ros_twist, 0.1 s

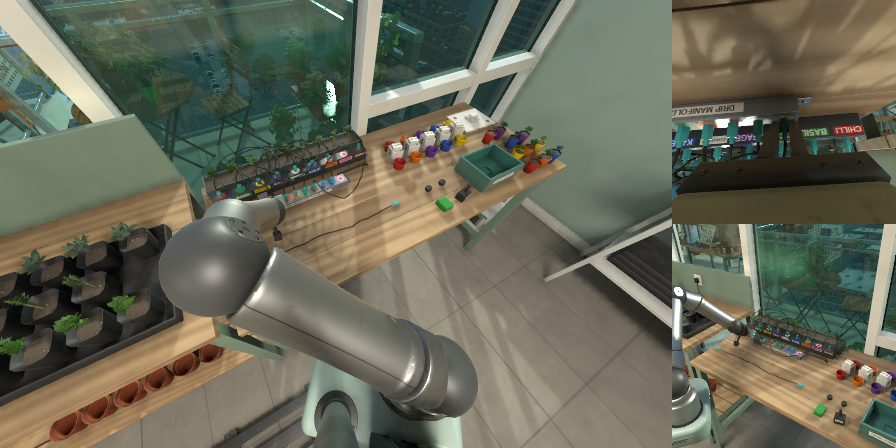R 440 505 48, 57 47 -68, -63 77 0, 13. Base. Head 11 56. Camera 2 164 664, 55 11 -83, 20 -98 0

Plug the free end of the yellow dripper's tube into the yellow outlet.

twist: {linear: {x: 0.000, y: 0.000, z: 0.000}, angular: {x: -0.01, y: 0.02, z: 0.00}}
gripper: {position: 0.023}
cmd_vel: {linear: {x: 0.000, y: 0.000}, angular: {z: 0.00}}
head: {pan: 0.00, tilt: 0.00}
